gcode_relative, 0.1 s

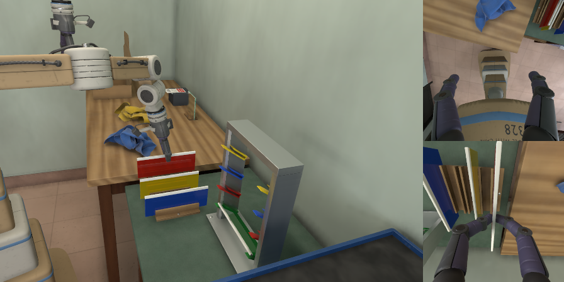R 554 -277 88, 21 -5 -98, 26 97 1, 0, tips 0 -7 144, 0 8 145. L 347 0 354, 0 0 -100, 0 -100 0, 126, tips 0 75 146, 0 -74 147. Base. Camera 142 -1013 574, 56 70 -44, 80 -60 8

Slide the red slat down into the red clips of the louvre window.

T1 G91 G1 X-1.5 Y-4.8 Z19.7 A-0.4 B-0.4 C1.0 S0.0
